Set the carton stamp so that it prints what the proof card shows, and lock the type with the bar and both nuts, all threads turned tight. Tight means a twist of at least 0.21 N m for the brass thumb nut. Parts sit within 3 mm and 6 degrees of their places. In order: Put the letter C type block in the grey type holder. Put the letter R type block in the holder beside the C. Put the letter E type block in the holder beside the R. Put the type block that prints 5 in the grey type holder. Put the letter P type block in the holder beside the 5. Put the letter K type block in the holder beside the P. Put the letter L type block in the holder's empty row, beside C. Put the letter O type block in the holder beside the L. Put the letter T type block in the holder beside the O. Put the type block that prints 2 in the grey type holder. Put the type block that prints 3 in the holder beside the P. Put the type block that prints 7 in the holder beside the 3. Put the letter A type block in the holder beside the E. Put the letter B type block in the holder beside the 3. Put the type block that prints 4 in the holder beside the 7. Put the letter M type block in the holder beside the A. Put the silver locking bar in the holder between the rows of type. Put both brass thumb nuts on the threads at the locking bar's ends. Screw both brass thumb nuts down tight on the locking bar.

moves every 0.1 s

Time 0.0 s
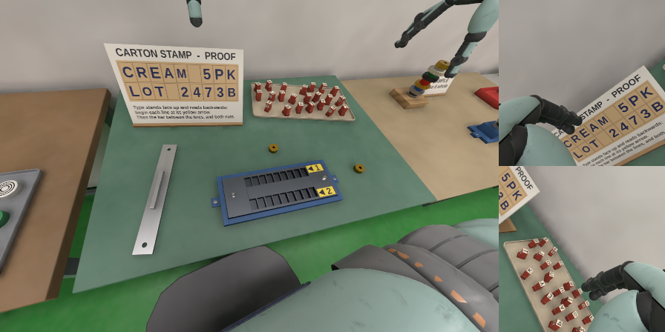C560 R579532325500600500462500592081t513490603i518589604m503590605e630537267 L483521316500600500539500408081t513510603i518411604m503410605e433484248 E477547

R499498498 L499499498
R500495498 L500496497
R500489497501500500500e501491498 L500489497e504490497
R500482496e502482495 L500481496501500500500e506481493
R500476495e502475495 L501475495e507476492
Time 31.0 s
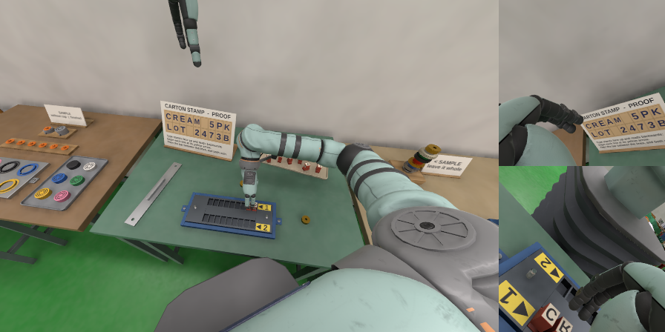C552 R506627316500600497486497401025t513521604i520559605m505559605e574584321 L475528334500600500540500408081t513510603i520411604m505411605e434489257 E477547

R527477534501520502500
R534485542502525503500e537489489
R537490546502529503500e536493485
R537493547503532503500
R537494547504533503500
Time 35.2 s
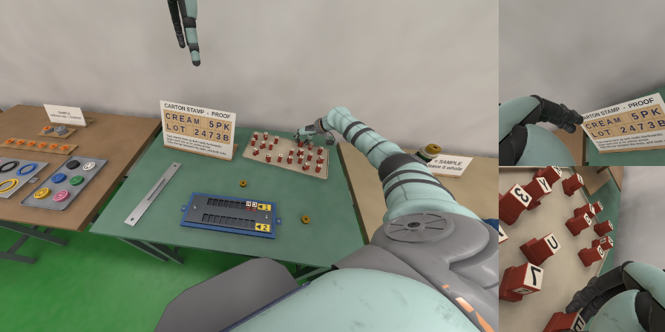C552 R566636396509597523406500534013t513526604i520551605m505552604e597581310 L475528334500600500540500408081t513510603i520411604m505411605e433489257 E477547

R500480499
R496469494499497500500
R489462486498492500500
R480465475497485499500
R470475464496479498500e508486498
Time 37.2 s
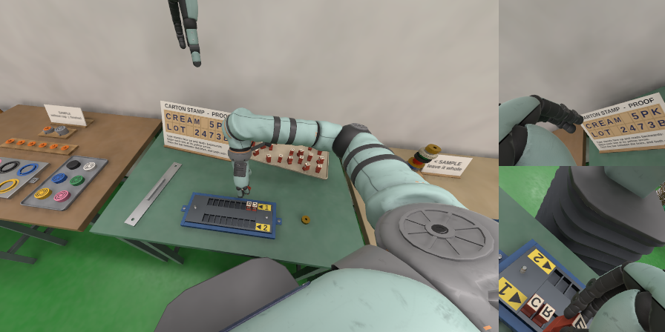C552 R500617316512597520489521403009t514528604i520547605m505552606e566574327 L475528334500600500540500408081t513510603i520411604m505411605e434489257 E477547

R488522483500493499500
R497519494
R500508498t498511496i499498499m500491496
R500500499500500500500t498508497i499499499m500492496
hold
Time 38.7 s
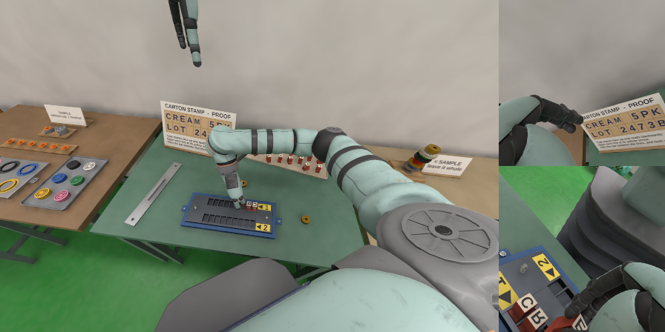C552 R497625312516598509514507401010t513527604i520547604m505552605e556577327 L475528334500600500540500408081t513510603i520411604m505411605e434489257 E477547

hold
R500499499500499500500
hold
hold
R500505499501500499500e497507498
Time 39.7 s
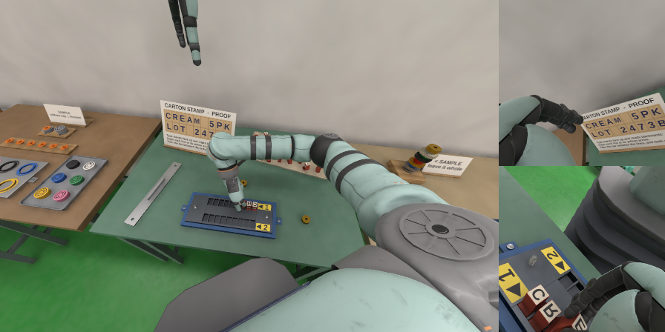C552 R498631313518598510515508401010t513527604i520547605m505552605e555581325 L475528334500600500540500408081t513510603i520411604m505411605e434489257 E477547

R498501498
R497500497
R496500497
R497500497500500501500
R501500499497501508500
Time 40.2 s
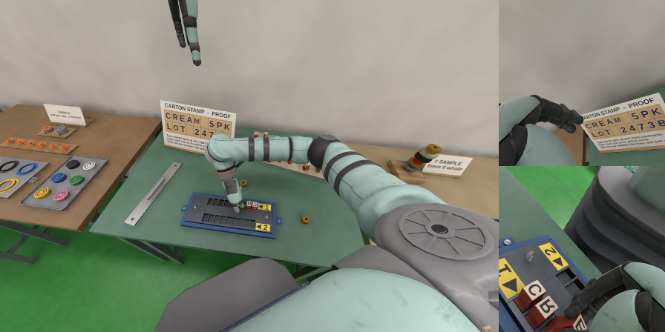C552 R497632312518598510515508401010t513527604i520547605m505552605e554582325 L475528334500600500540500408081t513510603i520411604m505411605e434489257 E477547

R505501501493503515500t498511497i499500500m500492496
R508503502491503519500t498512496i499499500m500491496
R509504502490502520500t499514495i499498499m500490495
R507505502492501517500
R505505501495500512500t499514495
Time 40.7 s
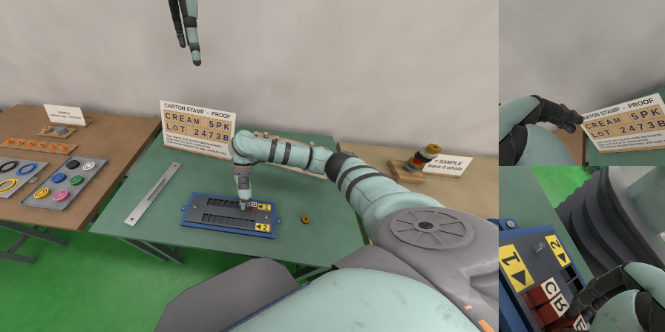C552 R499633313487599495510496401009t513527604i520547604m505552605e568591318 L475528334499600500540500408081t513510603i520411604m505411605e433489257 E477547

R503504500497500506500
hold
R501503500
hold
hold
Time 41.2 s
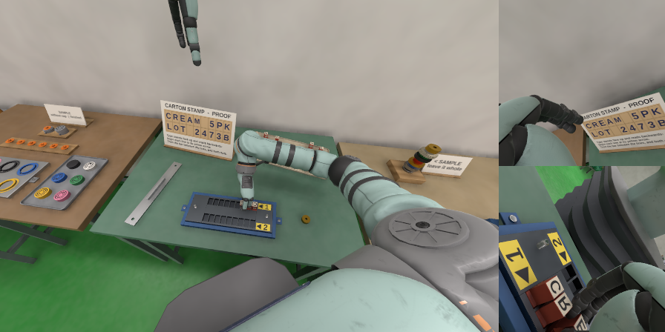C552 R500634314482598492510494401010t512527604i520547604m505552605e571592317 L475528334500600500540500408081t513510603i520411604m505411605e434489257 E477547

hold
hold
hold
hold
hold
hold
L500499499
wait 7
Ri500499500m499489495
hold
hold
R501502499
R501496499
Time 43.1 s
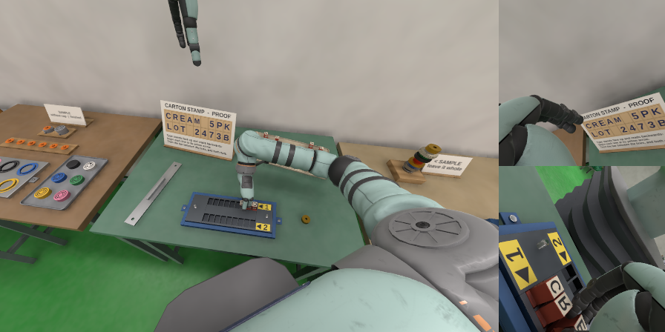C552 R500634314482598492510494401010t512527604i520547604m505552605e571592317 L475528334500600500540500408081t513510603i520411604m505411605e434489257 E477547

R501488499
R501482499e501494503
R501482499
R500489499
hold
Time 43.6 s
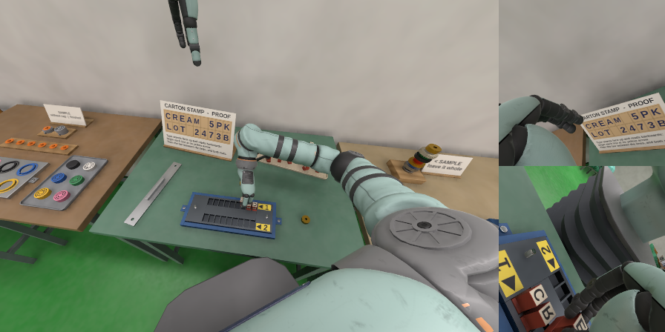C552 R500627314481598492510494401009t512528603i520547605m505552605e571589319 L475528334499600500540500408081t513510603i520411604m505411605e433489257 E477547

R499498499
hold
hold
hold
R499496498502499495500
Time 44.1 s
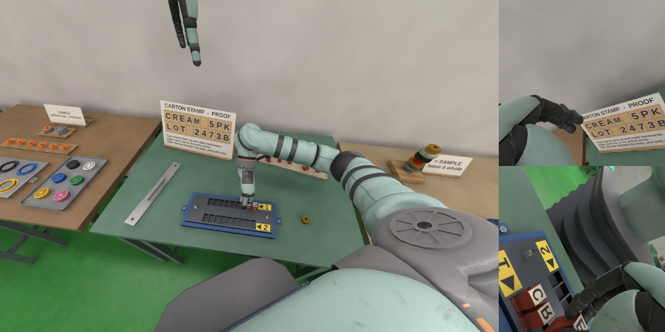C552 R500627314482598492511494401009t512528603i520547605m505552605e571589319 L475528334500600500540500408081t513510603i520411604m505411605e433489257 E477547

R498494497505498489500
R495493496507497485500m500488494
R492493495508497483500
R492495495507497484500
R494497496506498487500
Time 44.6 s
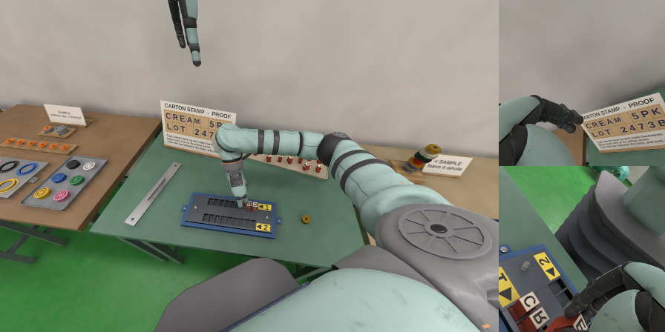C552 R498625313510599505516503401009t512528603i520547605m505552605e560579325 L475528334500600500540500408081t513510603i520411604m505411605e434489257 E477547

R497498497503499493500
R499498498
hold
hold
R500505499
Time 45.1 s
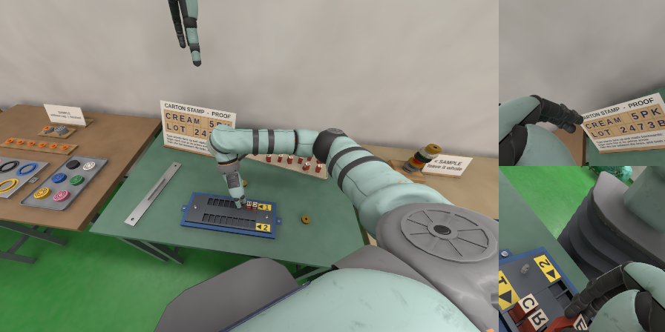C552 R498625312514599507516504401009t512528603i520547605m505552605e556577326 L475528334500600500540500408081t513510603i520411604m505411605e434489257 E477547

R500512500501500499500
R500512500
R501510500
R501507499
R501503499
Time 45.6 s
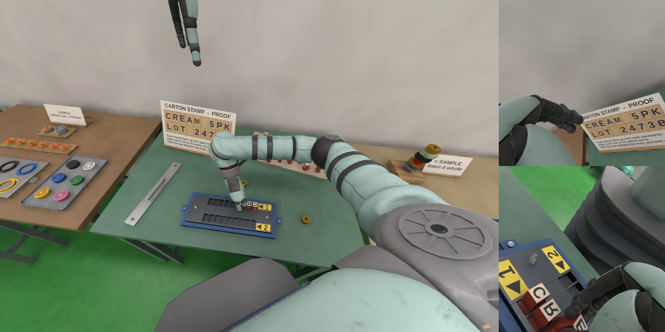C552 R498631313515599507516505401009t512528603i520547605m505552605e556581325 L475528334500600500540500408081t513510603i520411604m505411605e434489257 E477547

R499501498
R497500497
R496500497
R497499497499500502500
R501500498496501508500
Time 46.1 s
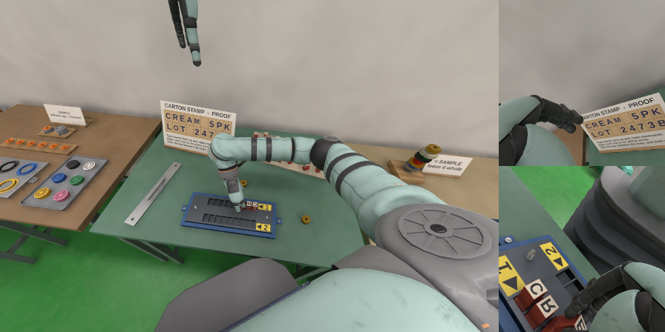C552 R497632312512599506516504401009t513528603i520547605m505552605e556582324 L475528334500600500540500408081t513510603i520411604m505411605e434489257 E477547

R505501500493502515500
R508503502491503519500e530524484
R508504502491502519500
R505503500495501512500
hold
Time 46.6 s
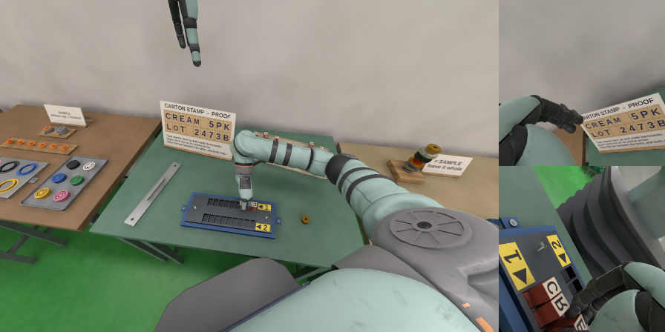C552 R499633313485599494512495401009t513527603i520547604m505552605e568591318 L475528334499600500540500408081t513510603i520411604m505411605e433489257 E477547

R499500499500500501500
hold
hold
R502503499498500504500
R504504500496500508500
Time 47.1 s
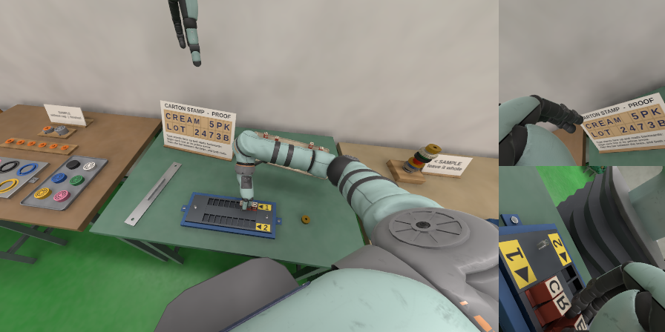C552 R500634314481598491512494401009t513527604i520547604m505552605e570592317 L475528334500600500540500408081t513510603i520411604m505411605e434489257 E477547

R503504500497500506500
R502505499
hold
hold
hold
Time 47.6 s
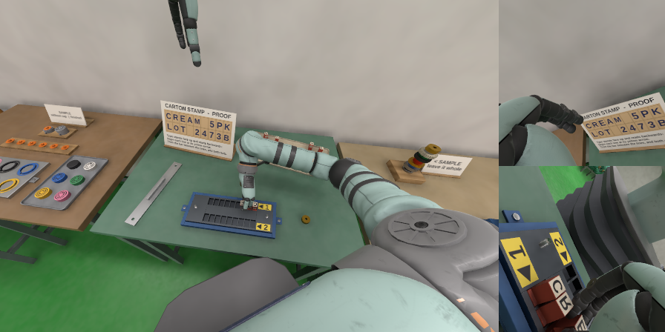C552 R500634314478597490512492401010t512527604i520548604m505551605e571594316 L475528334500600500540500408081t513510603i520411604m505411605e434489257 E477547

hold
hold
hold
hold
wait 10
R501495499
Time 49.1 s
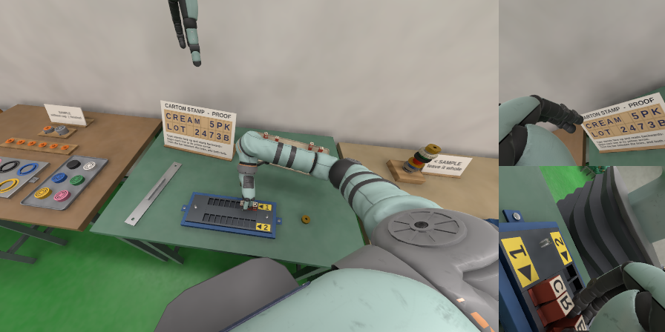C552 R500634314478597490512492401010t512527604i520548605m505551605e571594316 L475528334500600500540500408081t513510603i520411604m505411605e434489257 E477547

R501487499
R501482500
R501481499
R500488498
hold
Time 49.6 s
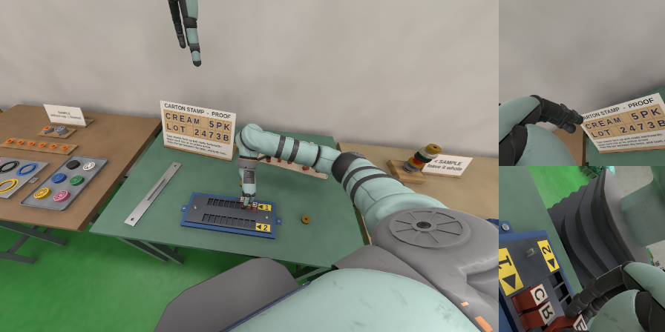C552 R500627314478597490513493401010t513527604i520548605m505552605e572590318 L475528334499600500540500408081t513510603i520411604m505411605e433489257 E477547

hold
hold
hold
hold
R499496498503499495500
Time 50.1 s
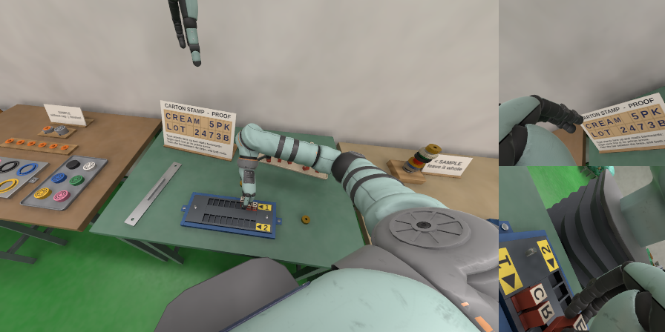C552 R500627314478597490513492401010t513527604i520548605m505552605e572590318 L475528334500600500540500408081t513510603i520411604m505411605e434489257 E477547

R498493497505498489500
R495492496508498483500
R492493496510498480500
R491495495509498483500
R493497495507498487500
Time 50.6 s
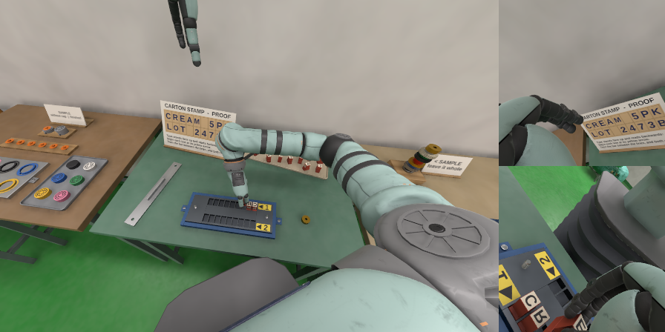C552 R499625313506600504516503401010t513527604i520548605m505551605e560579325 L475528334500600500540500408081t513510603i520411604m505411605e434489257 E477547

R497498497504499492500
hold
hold
hold
R500505499t500514496m500488494
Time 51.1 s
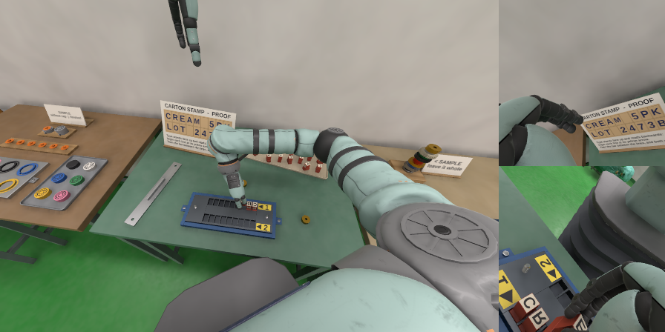C552 R498625312513599507517505402010t513527604i520548605m505551605e557577327 L475528334500600500540500408081t513510603i520411604m505411605e434489257 E477547

R499511499
R500512499500499501500e500514494
R501510499
R501507499500500500500
R501504499
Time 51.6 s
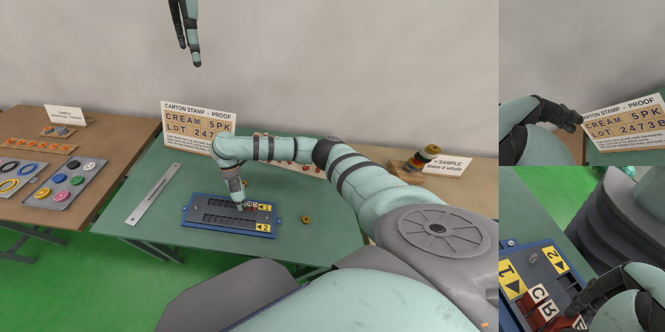C552 R498631313513599507518505402010t513527604i520547605m506551605e557582324 L475528334500600500540500408081t513510603i520411604m505411605e434489257 E477547

R499501498
R497500497
R496500497t499512496m499490495
R497500497500500501500t499510497i499500500m499491496
R501500498497501508500t499512496m499491495
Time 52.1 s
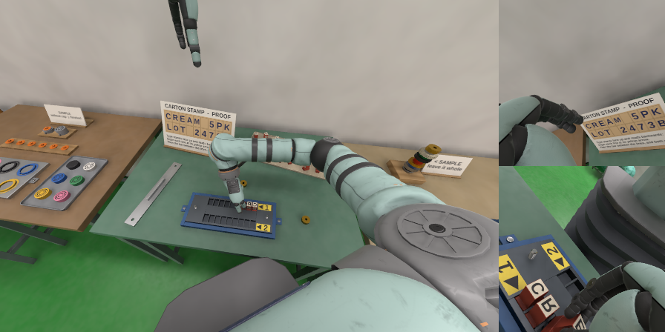C552 R497632312512599507517505402010t513527604i520548605m506551605e556583324 L475528334500600500540500408081t513510603i520411604m505411605e434489257 E477547

R505501500493503515500t499514495i499499500m499490495
R507503501491503519500t499515495i499497500m499489495
R507505501491502520500i499497499
R505504501494501513500
Rm500489494
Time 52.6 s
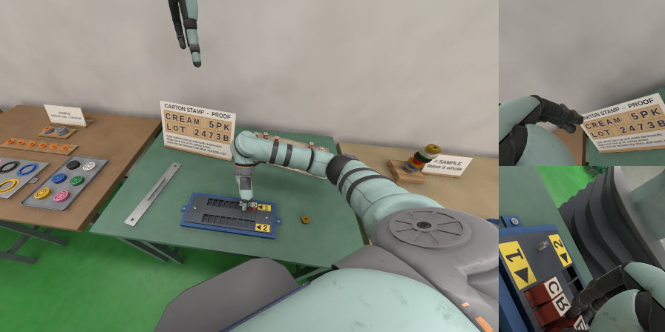C552 R499634313483598494514496401010t513527604i519548605m505551605e569592318 L475528334499600500540500408081t513510603i520411604m505411605e433489257 E477547

hold
hold
R502502499498500504500
R503504500496500508500
R503504500497500506500
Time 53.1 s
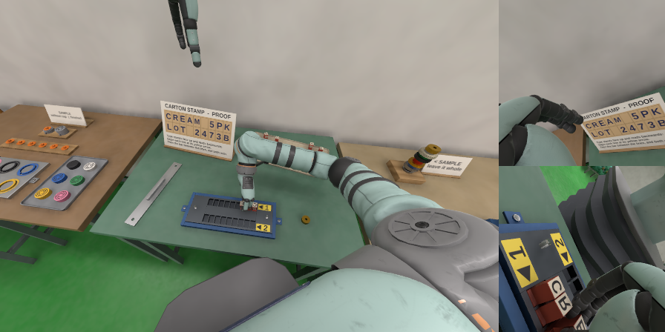C552 R500634313478597490514493401010t513527604i519548605m506551605e571593316 L475528334500600500540500408081t513510603i520411604m505411605e434489257 E477547

R502504500
hold
hold
hold
R501496499
